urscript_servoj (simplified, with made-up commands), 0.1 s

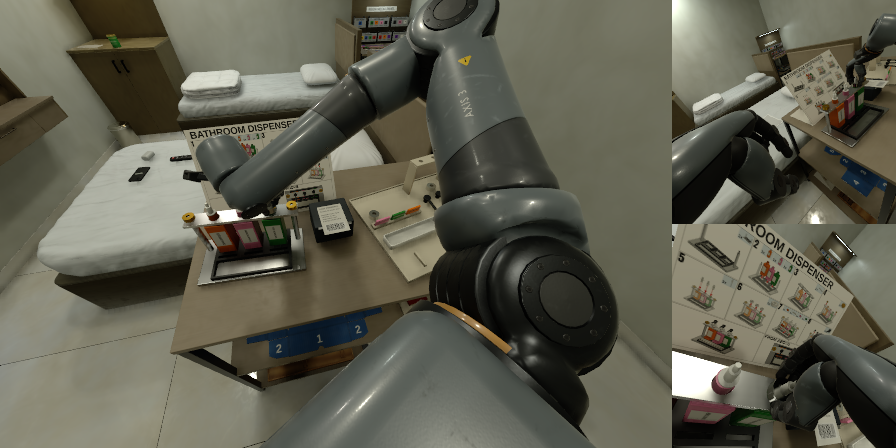R joints 112 62 -114 123 72 -81 132, 558 -172 164, 0 0 -100, 65 -76 0, 27, tips 14 25 123, 25 68 125, 6 69 124, -14 43 56. L joints 62 74 -33 69 121 -86 -28, 617 356 303, -16 -30 -94, -68 72 -12, 12, tips 17 -26 124, 25 -67 125, 6 -44 75, -13 -40 66. Torso joints 611. Base. Head -38 48. Camera 113 -48 564, 53 -41 -74, -62 -79 0
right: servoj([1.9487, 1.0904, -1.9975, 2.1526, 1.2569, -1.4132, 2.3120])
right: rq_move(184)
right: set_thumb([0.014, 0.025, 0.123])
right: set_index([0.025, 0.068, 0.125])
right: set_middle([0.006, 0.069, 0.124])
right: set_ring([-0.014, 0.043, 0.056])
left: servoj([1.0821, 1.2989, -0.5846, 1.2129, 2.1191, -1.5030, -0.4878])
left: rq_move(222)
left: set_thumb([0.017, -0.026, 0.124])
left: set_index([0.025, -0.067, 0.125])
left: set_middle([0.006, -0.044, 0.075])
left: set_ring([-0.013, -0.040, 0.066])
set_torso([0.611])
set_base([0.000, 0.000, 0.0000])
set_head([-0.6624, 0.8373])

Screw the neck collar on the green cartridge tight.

right: servoj([1.9464, 0.9984, -1.9636, 2.0545, 1.4222, -1.5271, 2.4938])
right: rq_move(224)
right: set_thumb([0.020, 0.047, 0.117])
right: set_index([0.024, 0.056, 0.122])
right: set_middle([0.006, 0.059, 0.121])
right: set_ring([-0.013, 0.043, 0.057])
left: servoj([1.0821, 1.2993, -0.5841, 1.2127, 2.1199, -1.5035, -0.4876])
left: set_index([0.026, -0.066, 0.125])
left: set_middle([0.006, -0.043, 0.075])
